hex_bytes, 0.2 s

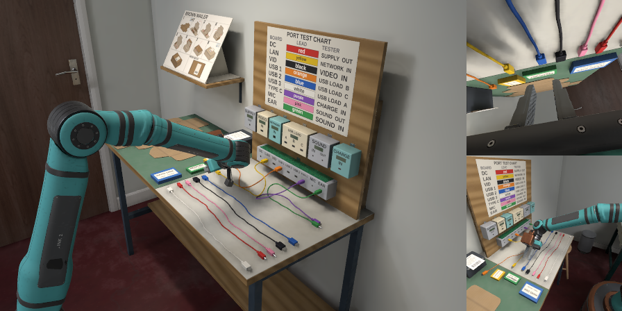R -94 711 1354, -47 58 66, -81 0 -58, 26. Base. Camera 781, 0 44 90, 100 1 0

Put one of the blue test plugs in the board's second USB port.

87B8029407E98007EFC3F800800800
